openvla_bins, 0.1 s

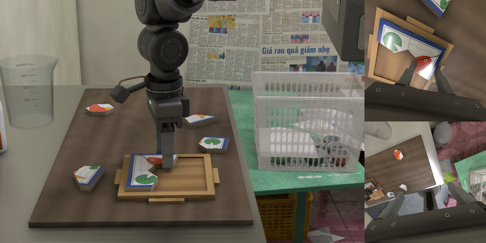R -45 -379 1426, 1 93 37, 10 -37 92, 110. L -32 62 1138, 1 93 37, -21 -36 91, 50. Base. Camera 1426, -1 -93 -37

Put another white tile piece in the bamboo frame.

128 128 128 128 128 128 255 128 122 128 128 128 128 138 128 128 128
